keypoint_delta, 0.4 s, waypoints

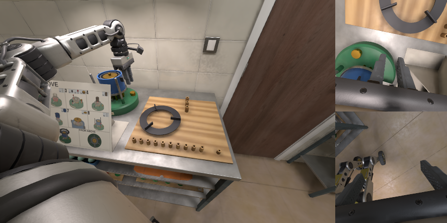R 432 265 -115, 0 100 0, 84 0 -54, 110. L -192 254 529, 7 100 -1, -18 0 -98, 22. Base. Head 33 41. Camera 478, 0 66 75, 100 0 0

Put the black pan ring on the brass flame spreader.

R500500500 L638573453470501504469501504 B500500500
